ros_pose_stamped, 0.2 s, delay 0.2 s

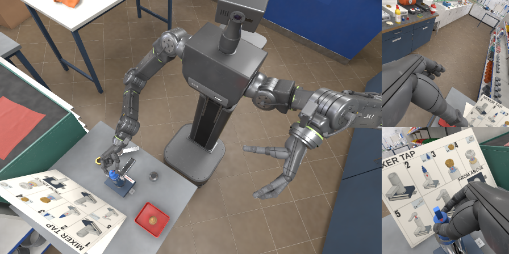R 583 -149 183, 56 60 -57, 72 -69 -2, 11, tips 12 23 104, 13 54 105, 6 38 52, -9 36 47, -18 35 43. L 449 256 628, 50 -68 -54, -71 -68 21, 81, tips 13 10 103, 18 -89 104, 3 -89 105, -11 -90 102, -24 -88 86. Base. Camera 654 175 1049, -45 -18 -88, -55 83 11
right_pose: {position: {x: 0.5834, y: -0.1487, z: 0.1829}, orientation: {x: -0.818, y: -0.343, z: -0.421, w: 0.190}}
right_gripper: {position: 0.0107}
right_thumb: {thumb_x: 0.0124, thumb_y: 0.0225, thumb_z: 0.1045}
right_index: {index_x: 0.0127, index_y: 0.0538, index_z: 0.1053}
right_middle: {middle_x: 0.0056, middle_y: 0.0378, middle_z: 0.0523}
right_ring: {ring_x: -0.0089, ring_y: 0.0355, ring_z: 0.0469}
right_little: {little_x: -0.0184, little_y: 0.0354, little_z: 0.0430}
left_pose: {position: {x: 0.4488, y: 0.2561, z: 0.6283}, orientation: {x: 0.825, y: -0.298, z: 0.398, w: 0.269}}
left_gripper: {position: 0.0806}
left_thumb: {thumb_x: 0.0126, thumb_y: 0.0103, thumb_z: 0.1033}
left_index: {index_x: 0.0178, index_y: -0.0890, index_z: 0.1043}
left_middle: {middle_x: 0.0033, middle_y: -0.0895, middle_z: 0.1053}
left_ring: {ring_x: -0.0106, ring_y: -0.0901, ring_z: 0.1021}
left_little: {little_x: -0.0236, little_y: -0.0879, little_z: 0.0857}
base: {forward: 0.0000, left: 0.0000, turn_left: 0.000}

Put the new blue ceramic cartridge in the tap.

right_pose: {position: {x: 0.5834, y: -0.1482, z: 0.1545}, orientation: {x: -0.818, y: -0.343, z: -0.421, w: 0.190}}
right_gripper: {position: 0.0000}
right_thumb: {thumb_x: 0.0137, thumb_y: 0.0372, thumb_z: 0.1005}
right_index: {index_x: 0.0148, index_y: 0.0402, index_z: 0.1012}
right_ring: {ring_x: -0.0091, ring_y: 0.0357, ring_z: 0.0465}
right_little: {little_x: -0.0180, little_y: 0.0354, little_z: 0.0431}
left_pose: {position: {x: 0.4489, y: 0.2559, z: 0.6283}, orientation: {x: 0.825, y: -0.299, z: 0.398, w: 0.269}}
base: {forward: -0.0001, left: 0.0001, turn_left: 0.000}
